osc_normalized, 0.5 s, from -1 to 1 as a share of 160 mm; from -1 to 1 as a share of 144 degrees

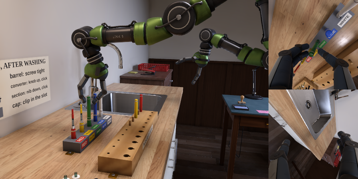R 393 -339 201, 67 -27 -70, 64 -27 72, 126, tips 0 -75 146, 12 74 147, -12 74 147. L 715 242 144, 21 13 -97, -82 -52 -24, 23, tips 0 21 145, 12 -19 147, -12 -19 147. Base. Camera 306 1034 365, 27 -94 -20, -96 -28 2

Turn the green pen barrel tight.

[0.000, 0.000, 0.000, 0.000, 0.000, 0.000, -1.00, 0.000, 0.000, 0.000, 0.000, 0.000, 0.000, 0.000, 0.000, 0.000, 0.024, -0.001, 0.002, -0.019, 0.007, 0.440, 0.63, 0.000, 0.000, 0.000, 0.000, 0.000, 0.000, 0.000, 0.000, 0.000, 0.000, 0.000, 0.000]
